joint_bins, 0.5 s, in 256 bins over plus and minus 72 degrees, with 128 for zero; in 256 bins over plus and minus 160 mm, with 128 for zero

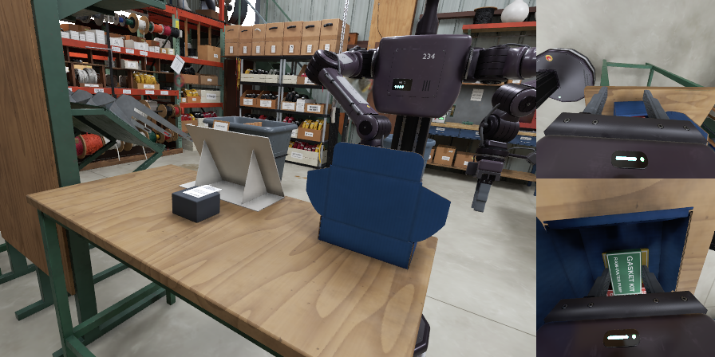R joints 84 7 -123 76 -56 2 71, 476 -33 58, 0 0 -100, -100 0 0, 54. L joints 97 65 -122 124 -60 -21 55, 398 254 161, 21 0 -98, 98 0 21, 64. Torso joints 894. Base. Camera 1330 158 427, -82 -50 -29, -54 84 6

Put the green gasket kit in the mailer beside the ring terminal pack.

124 125 124 122 133 128 127 148 128 128 128 128 128 128 128 149 127 128 128 128
